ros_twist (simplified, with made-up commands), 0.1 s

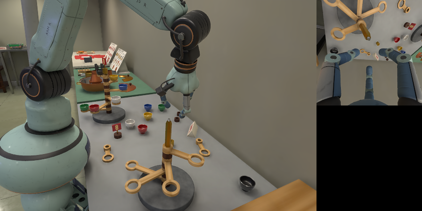R 367 -269 348, 14 33 -94, 16 92 35, 53, tips 0 -34 146, 30 17 146, -30 17 147. Base. Camera 67 -743 595, 39 83 -40, 91 -42 2

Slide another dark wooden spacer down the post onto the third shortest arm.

twist: {linear: {x: 0.146, y: 0.182, z: -0.064}, angular: {x: -0.14, y: 0.08, z: -0.04}}
gripper: {position: 0.053}
thumb: {thumb_x: 0.000, thumb_y: 0.000, thumb_z: 0.000}
index: {index_x: 0.000, index_y: 0.000, index_z: 0.000}
middle: {middle_x: 0.000, middle_y: 0.000, middle_z: 0.000}
cmd_vel: {linear: {x: 0.000, y: 0.000}, angular: {z: 0.00}}
